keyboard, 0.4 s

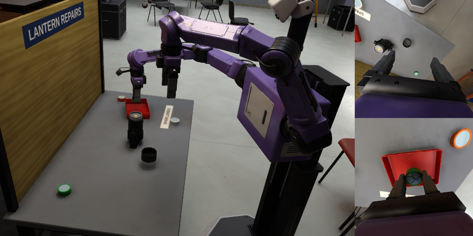R -154 697 1428, 0 100 0, -27 0 96, 43. L 5 430 970, 0 100 0, 20 0 -98, 94. Base. Camera 782, 4 49 87, 100 -8 0

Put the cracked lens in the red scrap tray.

R> d1 f43 x6
